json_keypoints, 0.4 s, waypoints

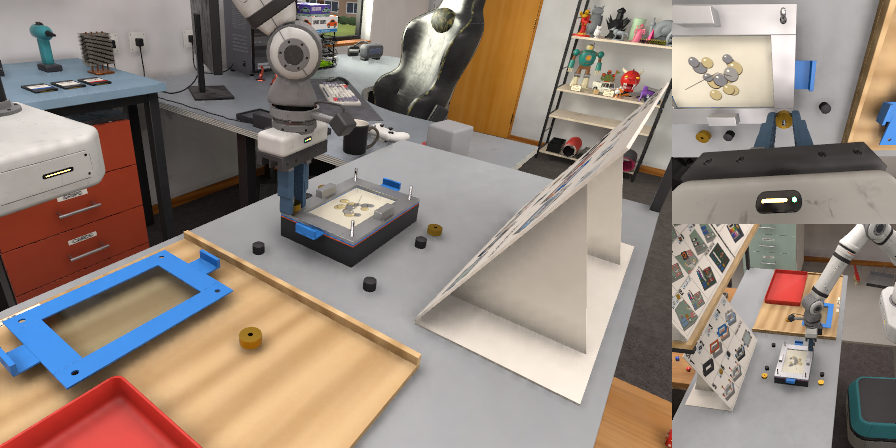R 505 283 58, 0 0 -100, -2 -100 0, 22. Base. Camera 881 -238 369, -44 77 -47, 85 52 6
{"arm": {"points": [505.2, 282.9, 178.4, 505.6, 303.8, 58.3, 504.9, 261.7, 58.4]}, "base": [0.0, 0.0, 0.000]}

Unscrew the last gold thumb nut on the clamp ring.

{"arm": {"points": [504.9, 282.7, 178.4, 491.8, 292.7, 58.3, 518.2, 272.7, 58.4]}, "base": [-0.6, 0.0, 0.000]}
